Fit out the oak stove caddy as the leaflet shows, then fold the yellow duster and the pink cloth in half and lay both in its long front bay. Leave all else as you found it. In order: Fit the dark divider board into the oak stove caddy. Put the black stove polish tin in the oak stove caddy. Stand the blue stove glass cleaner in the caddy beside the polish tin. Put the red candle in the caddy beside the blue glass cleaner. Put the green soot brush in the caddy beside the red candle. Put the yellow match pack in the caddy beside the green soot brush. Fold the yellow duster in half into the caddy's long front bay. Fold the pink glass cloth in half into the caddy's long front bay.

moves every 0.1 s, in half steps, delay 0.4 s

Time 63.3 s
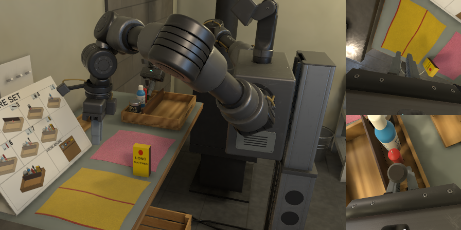C524 R473644635474582449410500544019e554572675 L453608447492600500505500600014e505535406

R506482511
R511466522
R516450530
R521440537
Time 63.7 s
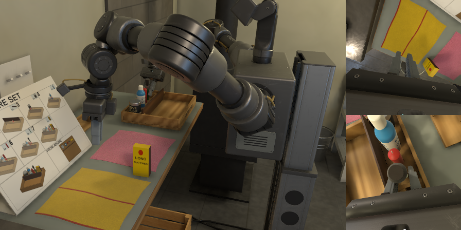C524 R473644635475582449410500544024e554572675 L453608447492600500505500600014e505535406

R521436539500500500540
R520432535500500500540
R515426527500498500540
R509428510500498500540
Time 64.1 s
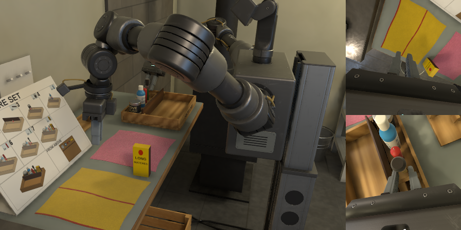C524 R475637640474582449410500544024e557570676 L453608447492600500505500600014e505535406

R505438490500496500533
R501454458502496499500
R500472424502494499500
R500490397500494500500
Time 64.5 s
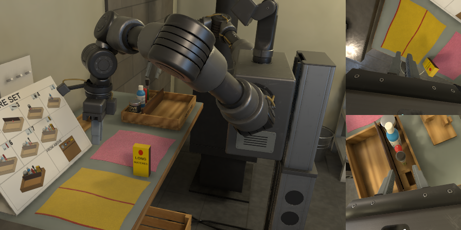C524 R479624646474582448410500544050e562564676 L453608447492600500505501600014e505535406

R500502384
R501508382498496501500
R500510380500494500500e467494488
R501512382e458490482
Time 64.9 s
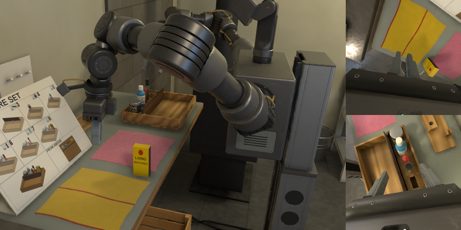C524 R479616634476582448409499541076e561560674 L453608447492600500505501600014e505535406

R498514380498494501500e453488478
R499514382
R501514382498494501500
R501512382
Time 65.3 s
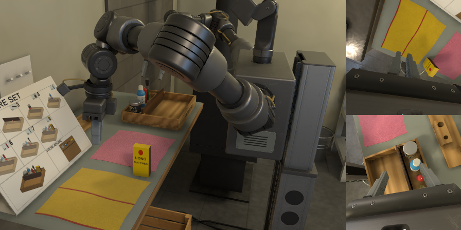C524 R480617614477582448408499538076e557560673 L453608447492600500505501600014e505535406

R501514384500494500500
R499512382
R499512382500496500500e423484439
R501512382498496501500e425484432
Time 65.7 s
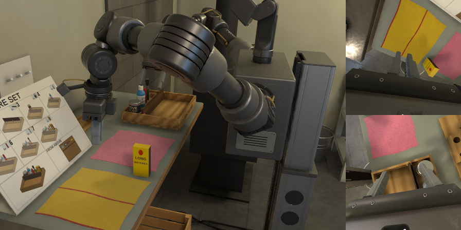C524 R480620591479582447406499535076e547558668 L453608447492600500505501600014e505535406

R501512384498494501500e425486426
R501514384498494501500e425492420
R501514382500494500500e425494413
R500512384500496500500e431494407
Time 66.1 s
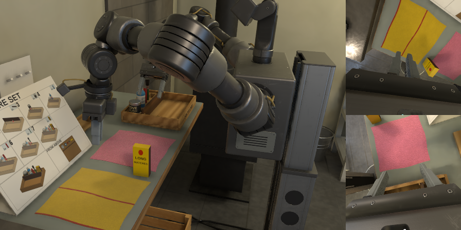C524 R480622568481582447406499533076e532556658 L453608447492600500505501600014e505535406

R499512382500496500500e436496403
R500512384498496501500e442500401
R501512384498494501500e447502397
R501512384e454500393
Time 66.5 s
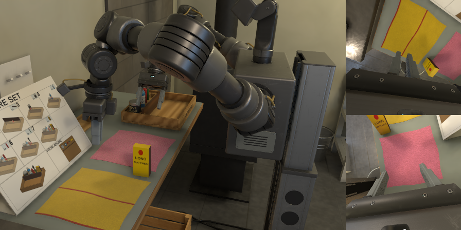C524 R480625546483582446404499529076e518553642 L453608447492600500505501600014e505535406

R501514382500496500500
R500512386500496500500
R500510392500494500500
R501508413
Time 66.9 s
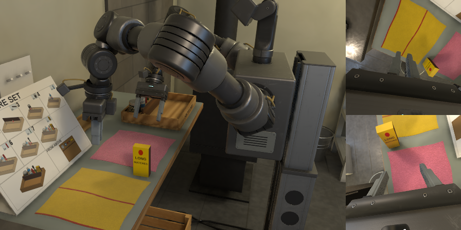C524 R481627523485582445403500526076e506553623 L453608447492600500505501600014e505535406

R501506441
R502504468
hold
hold
